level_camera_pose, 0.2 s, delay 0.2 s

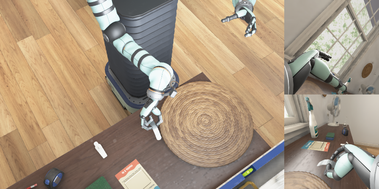R 17 1020 413, 32 75 -58, -90 4 -44, 7, tips 15 24 91, 15 51 92, 5 37 53. L 299 769 681, -76 -10 -64, -64 21 74, 81, tips 13 10 103, 18 -89 104, 3 -89 105. Camera 1092, -2 88 48, 100 3 0
R504755353532575442410504456007t500500500i500500500m500500500 L575692420424490436436521574081t500500500i500500500m500500500

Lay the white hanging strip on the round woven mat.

R528756360547575454426505432000t500509496i502491495m500500501
